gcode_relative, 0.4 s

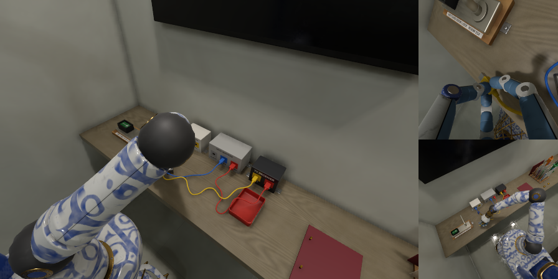R 438 233 92, 0 63 -78, 1 -78 -63, 4, tips 0 -4 142, 12 4 146, -13 4 146. Base. Camera 127 -352 705, 61 46 -65, 62 -79 2

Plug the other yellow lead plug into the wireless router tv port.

G91 G1 X21.5 Y-15.9 Z24.6 A-0.2 B-0.1 C-16.0 S9.8
M100 (index) -1.1 0.5 0.0
M100 (middle) 1.0 0.4 -0.8
